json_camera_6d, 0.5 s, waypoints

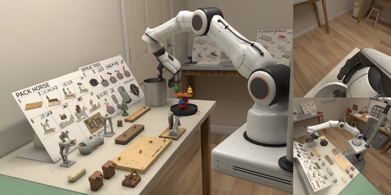R 108 -98 1721, -20 72 67, 97 22 5, 29, tips 22 41 176, 30 92 178, 6 92 178, -17 93 173, -39 96 155. Base. Camera 1341, -8 -96 -27
{"arm": {"position": [0.108, -0.098, 1.721], "rotation": [0.111, -0.661, 0.742, 0.974, 0.220, 0.050], "gripper": 0.029, "thumb": [0.022, 0.041, 0.176], "index": [0.030, 0.092, 0.178], "middle": [0.006, 0.092, 0.178], "ring": [-0.017, 0.093, 0.173], "little": [-0.039, 0.096, 0.155]}, "base": [0.000, 0.000, 0.000]}

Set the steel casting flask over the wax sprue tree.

{"arm": {"position": [0.111, -0.067, 1.729], "rotation": [0.113, -0.659, 0.744, 0.974, 0.223, 0.050], "gripper": 0.029, "thumb": [0.022, 0.041, 0.177], "index": [0.030, 0.093, 0.178], "middle": [0.006, 0.092, 0.178], "ring": [-0.017, 0.093, 0.173], "little": [-0.039, 0.096, 0.155]}, "base": [0.000, 0.000, 0.000]}
